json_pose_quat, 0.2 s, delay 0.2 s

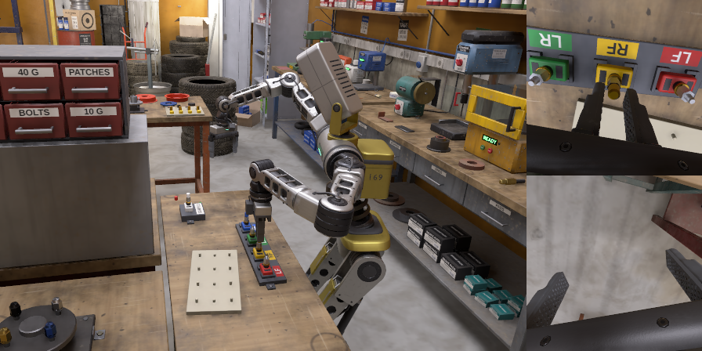R 478 -355 132, 0 0 -100, 75 66 0, 110. L 309 281 87, 0 0 -100, -15 99 0, 22. Base. Camera 307 1503 757, 0 -93 -36, -100 -1 4
{"right": {"position": [0.478, -0.355, 0.132], "rotation": [0.001, 0.411, 0.912, 0.001], "gripper": 0.110}, "left": {"position": [0.309, 0.281, 0.087], "rotation": [0.001, -0.077, 0.997, -0.001], "gripper": 0.022}, "base": [0.000, 0.000, 0.000]}

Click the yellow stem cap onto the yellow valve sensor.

{"left": {"position": [0.309, 0.282, 0.096]}}
